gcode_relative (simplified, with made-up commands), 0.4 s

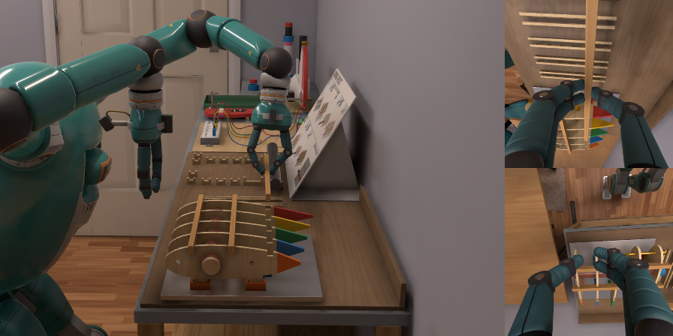R 315 -307 201, 0 -1 -100, 0 100 -1, 15, tips 0 -17 146, 12 15 147, -12 15 146. L 537 20 139, -7 -20 -98, 100 -1 -7, 4, tips 0 10 145, 12 -11 146, -12 -11 146. Base. Camera 504 -1585 628, 0 96 -29, 100 0 1

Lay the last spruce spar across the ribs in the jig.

T2 G91 G1 X0.4 Y-93.8 Z-1.4 A0.0 B0.0 C0.0 S0.0
